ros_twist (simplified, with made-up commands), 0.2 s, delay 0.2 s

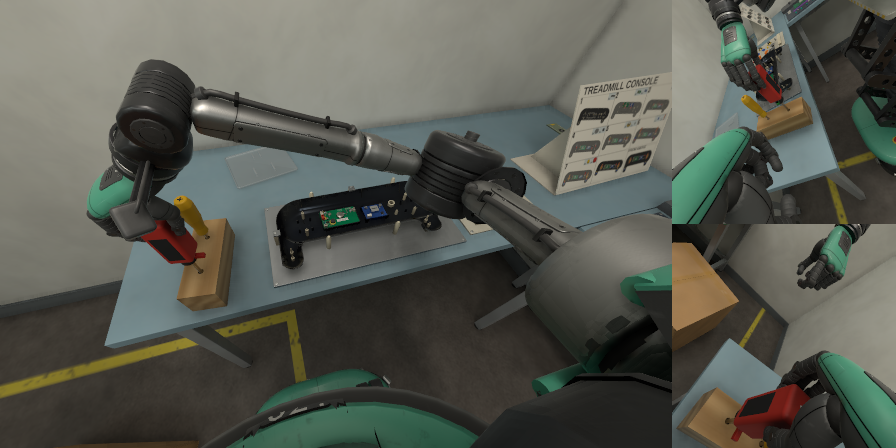R 396 178 212, 18 -1 -98, 9 100 1, 36, tips 16 21 124, 21 72 125, 5 72 126, -13 69 122, -28 68 109. L 342 460 223, -1 0 -100, -26 97 0, 16, tips 17 -25 107, 17 -68 108, 6 -43 74, -10 -41 66, -21 -39 59. Base. Head -15 47. Camera 117 -20 515, 59 -18 -79, -25 -97 2

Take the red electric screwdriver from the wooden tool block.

right_twist: {linear: {x: -0.001, y: 0.003, z: 0.096}, angular: {x: 0.00, y: 0.00, z: 0.00}}
right_gripper: {position: 0.021}
right_thumb: {thumb_x: 0.000, thumb_y: 0.000, thumb_z: 0.000}
right_index: {index_x: 0.000, index_y: 0.000, index_z: 0.000}
right_middle: {middle_x: 0.000, middle_y: 0.000, middle_z: 0.000}
right_ring: {ring_x: 0.000, ring_y: 0.000, ring_z: 0.000}
right_little: {little_x: 0.000, little_y: 0.000, little_z: 0.000}
left_twist: {linear: {x: 0.000, y: 0.000, z: 0.000}, angular: {x: 0.00, y: 0.00, z: 0.00}}
left_gripper: {position: 0.015}
left_thumb: {thumb_x: 0.000, thumb_y: 0.000, thumb_z: 0.000}
left_index: {index_x: 0.000, index_y: 0.000, index_z: 0.000}
left_middle: {middle_x: 0.000, middle_y: 0.000, middle_z: 0.000}
left_ring: {ring_x: 0.000, ring_y: 0.000, ring_z: 0.000}
left_little: {little_x: 0.000, little_y: 0.000, little_z: 0.000}
cmd_vel: {linear: {x: 0.000, y: 0.000}, angular: {z: 0.00}}
head: {pan: 0.00, tilt: 0.00}
